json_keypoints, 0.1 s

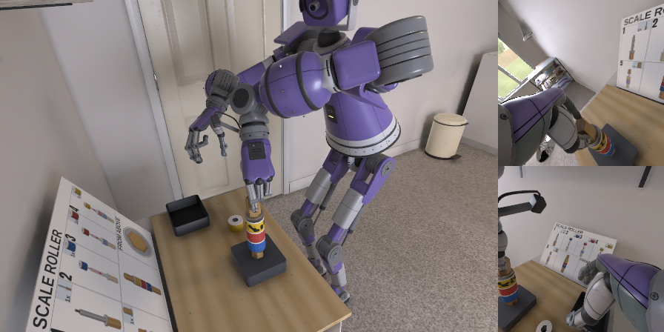R 524 66 236, 4 42 -91, 98 16 11, 64, tips 15 8 124, 24 86 125, 6 86 125, -10 40 66. L 507 294 217, 1 -1 -100, -34 -94 0, 13, tips 15 -28 124, 16 -66 125, 7 -45 63, -10 -43 55. Base. Camera 712 745 607, -35 -78 -51, -90 44 -7
{"right": {"points": [520.3, 15.5, 344.5, 483.5, 59.4, 231.1, 565.5, 72.6, 240.4], "thumb": [15.1, 7.7, 124.3], "index": [23.8, 86.5, 125.4], "middle": [6.1, 85.9, 125.3], "ring": [-10.4, 40.2, 65.9]}, "left": {"points": [506.2, 295.0, 337.2, 501.8, 278.7, 217.3, 512.8, 309.5, 217.1], "thumb": [14.9, -27.6, 123.6], "index": [15.5, -65.6, 124.8], "middle": [6.5, -44.8, 62.6], "ring": [-10.0, -42.8, 55.4]}, "base": [0.0, 0.0, 0.000]}

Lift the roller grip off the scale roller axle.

{"right": {"points": [520.3, 15.7, 344.3, 483.3, 59.6, 230.9, 565.6, 72.9, 240.2], "thumb": [15.2, 7.4, 124.3], "index": [23.8, 86.7, 125.4], "middle": [5.9, 86.1, 125.3], "ring": [-10.4, 40.3, 65.9]}, "left": {"points": [506.8, 293.7, 338.4, 508.4, 283.6, 218.5, 505.8, 303.4, 218.4], "thumb": [16.6, -41.3, 120.2], "index": [16.9, -52.5, 121.1], "ring": [-9.9, -42.6, 55.7]}, "base": [0.1, 0.1, 0.000]}
